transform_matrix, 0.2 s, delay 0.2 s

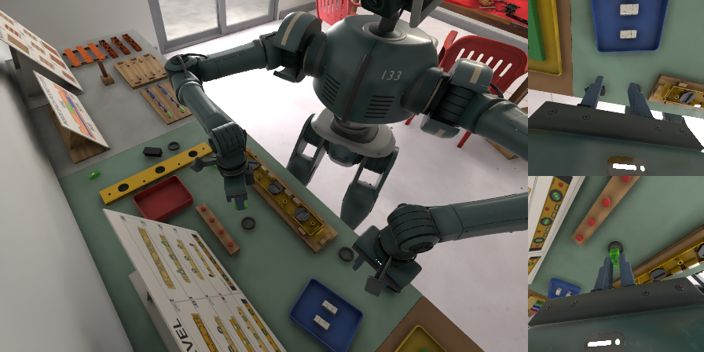R 445 -138 94, 1 14 -99, -78 -61 -10, 13. L 459 206 113, 0 -1 -100, -34 -94 1, 45. Base. Camera 776 105 707, -56 -30 -77, -52 85 5
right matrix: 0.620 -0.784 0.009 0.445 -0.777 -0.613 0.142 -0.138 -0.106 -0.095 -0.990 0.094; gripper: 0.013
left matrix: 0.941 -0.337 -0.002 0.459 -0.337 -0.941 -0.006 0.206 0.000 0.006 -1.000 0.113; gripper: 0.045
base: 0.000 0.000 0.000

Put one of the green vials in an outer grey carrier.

right matrix: 0.855 -0.516 -0.056 0.381 -0.502 -0.849 0.164 -0.045 -0.133 -0.112 -0.985 0.091; gripper: 0.008
left matrix: 0.941 -0.338 -0.002 0.459 -0.338 -0.941 -0.006 0.206 0.000 0.006 -1.000 0.113
